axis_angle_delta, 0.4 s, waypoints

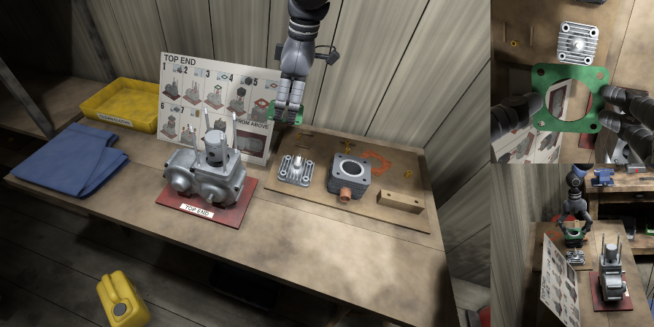R 675 22 242, 0 5 -100, -100 3 0, 66, tips 0 -46 171, 15 43 172, -15 43 172. Base. Camera 134 13 606, 66 15 -74, 21 -98 0

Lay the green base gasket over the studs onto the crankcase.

position: -7.8 9.4 8.7; rotation: -0.47 0.15 -0.87 3.6; gripper: 5.2; thumb: 0.0 0.7 -0.1; index: 0.0 -0.5 -0.1; middle: 0.0 -0.5 0.0
base: 0.0 0.0 0.0
